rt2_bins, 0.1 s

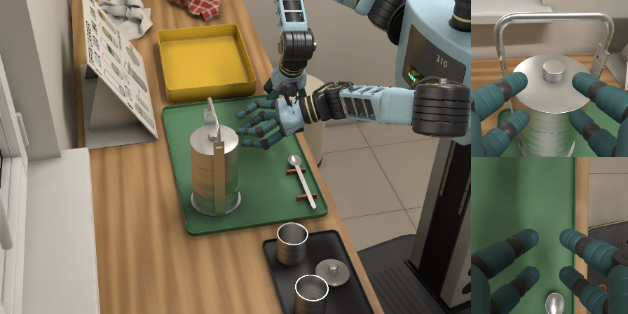R 356 -247 139, -7 -35 -93, -98 20 0, 16, tips 19 -16 131, 19 16 131, -19 16 131, -19 -17 132. L 540 -80 224, 87 -37 -34, -38 -93 4, 35, tips 19 26 131, 19 -26 131, -19 -26 131, -19 26 131. Base. Camera 1036 994 1151, -31 -70 -65, -91 40 0

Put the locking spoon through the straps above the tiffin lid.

0 128 128 128 128 128 128 218 128 128 128 128 128 128 128 128 128 128 128 128 125 134 126 122 120 119 174 128 128 128 128 128 128 128 128 128 128 128 128 128 128 128
